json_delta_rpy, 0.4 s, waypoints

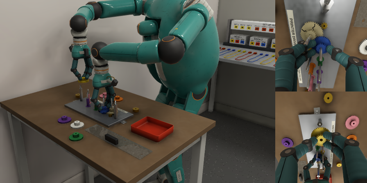R 494 44 138, -1 0 -100, -91 -41 1, 11, tips 0 -16 145, 12 12 147, -12 11 146. L 448 198 47, -1 0 -100, 91 41 -1, 22, tips 0 20 146, 12 -19 147, -12 -19 147. Base. Camera 741 1223 506, -38 -86 -35, -92 40 0

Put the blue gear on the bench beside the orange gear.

{"right": {"position": {"x": 0.0, "y": -0.1, "z": -0.1}, "grip": 0.00, "thumb": {"thumb_x": 0.0, "thumb_y": 7.6, "thumb_z": -3.0}, "index": {"index_x": 0.0, "index_y": -6.7, "index_z": -2.3}, "middle": {"middle_x": 0.0, "middle_y": -5.5, "middle_z": -1.9}}, "left": {"position": {"x": 0.0, "y": 0.0, "z": -1.4}, "grip": 0.09, "thumb": {"thumb_x": 0.0, "thumb_y": -5.0, "thumb_z": 0.0}, "index": {"index_x": 0.0, "index_y": 5.1, "index_z": -0.1}, "middle": {"middle_x": 0.0, "middle_y": 6.0, "middle_z": 0.0}}}
